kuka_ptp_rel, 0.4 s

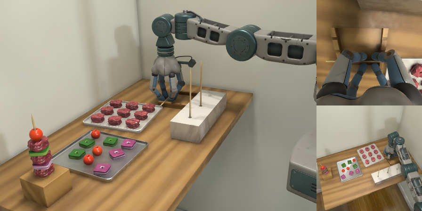R joints 45 -56 81 9 -14 90 -43, 711 5 25, 0 0 -100, 37 93 0, 26, tips 0 -22 158, 22 0 157, 0 22 157, -22 0 157. Torso joints 511. Base. Camera -133 828 507, 68 -62 -40, -69 -72 -5

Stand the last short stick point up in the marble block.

PTP_REL {A1 -0.03, A2 0.04, A3 -0.03, A4 0.07, A5 0.02, A6 -0.03, A7 -0.02}
GRIP(16.4)
SET_thumb({thumb_x 0.0, thumb_y 5.4, thumb_z -0.1})
SET_index({index_x -5.1, index_y 0.0, index_z 0.1})
SET_middle({middle_x 0.0, middle_y -3.7, middle_z 0.1})
SET_ring({ring_x 4.8, ring_y 0.0, ring_z 0.1})
